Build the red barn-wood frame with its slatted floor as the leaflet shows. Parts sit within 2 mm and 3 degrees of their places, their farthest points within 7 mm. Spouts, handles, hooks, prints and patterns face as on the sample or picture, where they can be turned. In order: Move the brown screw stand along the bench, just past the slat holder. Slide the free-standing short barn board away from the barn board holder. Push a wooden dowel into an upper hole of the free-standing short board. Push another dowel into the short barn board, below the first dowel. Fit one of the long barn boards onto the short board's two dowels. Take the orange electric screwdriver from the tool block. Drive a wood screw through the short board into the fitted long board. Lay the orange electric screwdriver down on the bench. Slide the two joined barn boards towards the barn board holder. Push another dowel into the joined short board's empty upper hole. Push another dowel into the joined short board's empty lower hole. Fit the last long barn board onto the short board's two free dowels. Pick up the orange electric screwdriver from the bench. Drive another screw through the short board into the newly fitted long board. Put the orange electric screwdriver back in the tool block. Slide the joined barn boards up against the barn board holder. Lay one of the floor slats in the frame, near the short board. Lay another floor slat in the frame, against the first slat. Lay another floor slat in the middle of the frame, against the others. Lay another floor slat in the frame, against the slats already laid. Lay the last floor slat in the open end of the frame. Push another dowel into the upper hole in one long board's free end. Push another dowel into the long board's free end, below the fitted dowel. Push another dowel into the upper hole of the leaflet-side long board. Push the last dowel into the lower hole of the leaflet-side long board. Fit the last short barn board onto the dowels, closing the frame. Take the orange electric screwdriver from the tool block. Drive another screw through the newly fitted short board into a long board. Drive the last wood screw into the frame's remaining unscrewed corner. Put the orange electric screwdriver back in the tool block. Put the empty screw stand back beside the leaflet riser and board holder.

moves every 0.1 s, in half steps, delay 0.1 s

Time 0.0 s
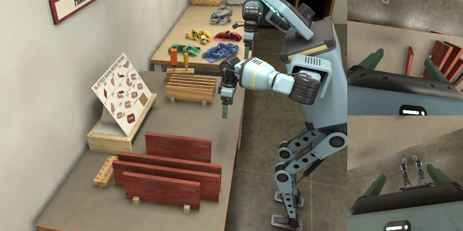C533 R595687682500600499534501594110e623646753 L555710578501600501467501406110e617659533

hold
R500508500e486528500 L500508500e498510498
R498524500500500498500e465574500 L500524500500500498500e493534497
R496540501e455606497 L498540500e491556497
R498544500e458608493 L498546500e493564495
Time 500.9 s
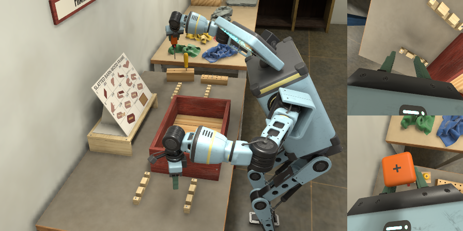C533 R495704796490581558598499519042e570679740 L495739498500600500494500600050e571693481

R568476485494472499500
R580492481494472499500
R588500478496470499500
R593500477496468501500
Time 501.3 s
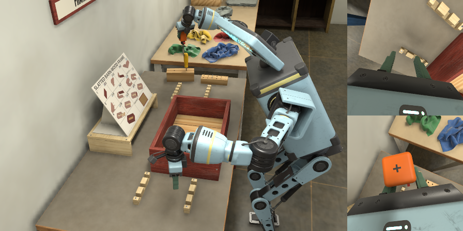C533 R510700792479583551592498540042e591679753 L495739498500600500494500600050e571693481

R599500476496468501500
R603500475496468501500
R603500473498466500500
R603498475498466502500
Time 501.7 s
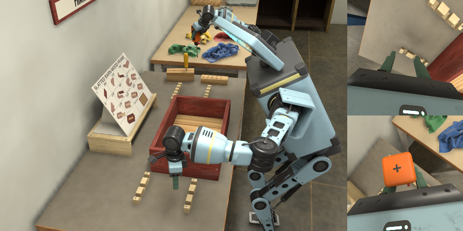C533 R532700787466584543579500562042e615690762 L495739498500600500494500600050e571693481

R601500475498466502500
R599502476500466502500
R592512477503466504500e599540484
R574528480503466506500
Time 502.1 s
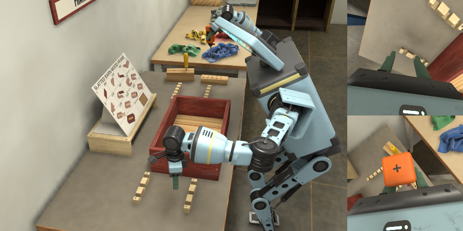C533 R554700781454583533560501580042e636703762 L495739498500600500494500600050e571693481

R552550485503468506500
R531574489503468506500
R513584492503468506500
R503580495503472506500e546540472
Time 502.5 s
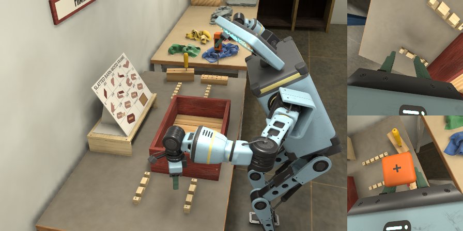C533 R564713778444580522538501593042e656712755 L495739498500600500494500600050e571692481

R501566496503478506500
R500544498503486506500
R500522498503492504500
hold
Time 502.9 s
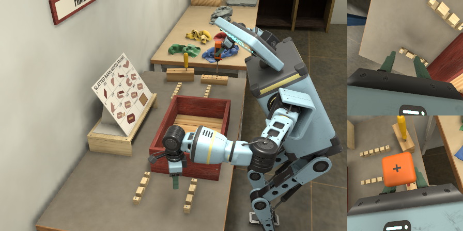C533 R564726778438577515524500597042e664719750 L495739498500600500494500600050e571693481

hold
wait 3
R502498502
hold
hold
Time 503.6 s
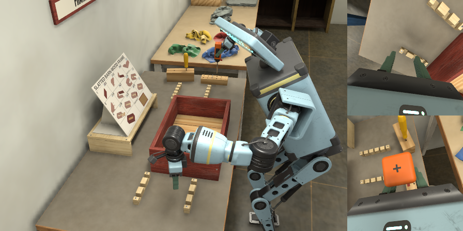C533 R564727778437577515523500597042e664719750 L495739498500600500494500600050e571693481

R500498500
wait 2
R498500498
R493502497
R487504496
R481506493
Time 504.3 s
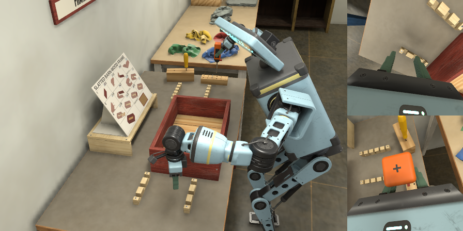C533 R563727778438577515523500597042e664719750 L495739498500600500494500600050e571693481

R479508493
R479508493
R483506495498500500500
R489502496e490504504
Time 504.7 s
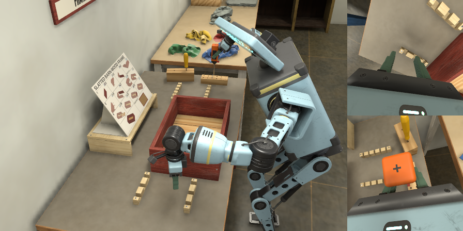C533 R558729776438577515523500597042e662717752 L495739498500600500494500600050e571693481

R496502499
R496504501
R496508503
R494510503
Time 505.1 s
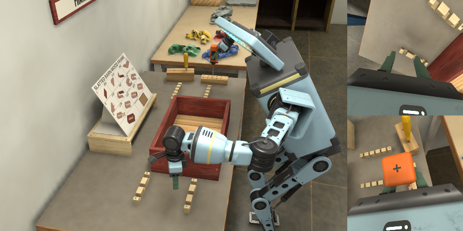C533 R556731776438577515523500597042e661718752 L495739498500600500494500600050e571693481

R494508503
R494504501
R498504500
R500506498
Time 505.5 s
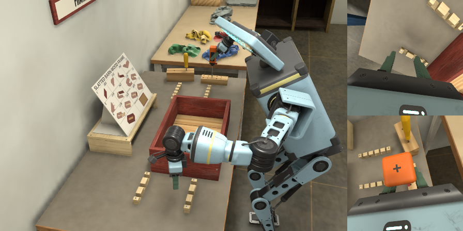C533 R555733777438577515523500597042e660717752 L495739498500600500494500600050e571693481

R500508500
R500512500
hold
hold
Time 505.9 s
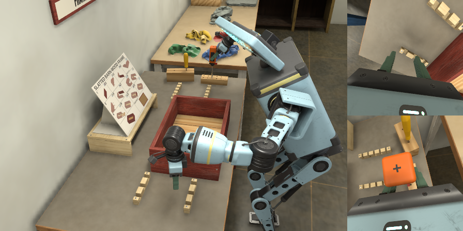C533 R555733777437577515523500597042e660717752 L495739497500600500494500600050e571693481

hold
hold
hold
hold
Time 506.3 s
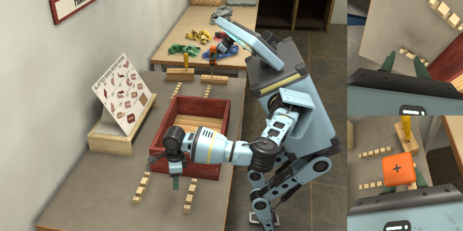C533 R555733777437576515523500597042e661717752 L495739497500600500494500600050e571693481

hold
hold
hold
hold
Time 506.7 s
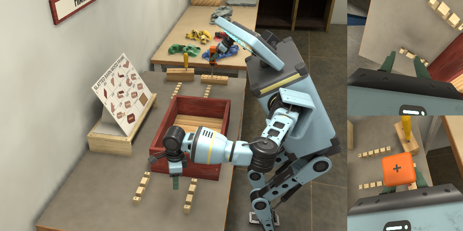C533 R555733777437576515523500597042e661717752 L495739497500600500494500600050e571693481

hold
hold
hold
hold
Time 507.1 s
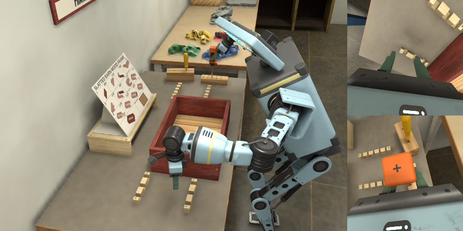C533 R555733777437576515523500597042e661717752 L495739497500600500494500600050e571693481

hold
hold
hold
hold
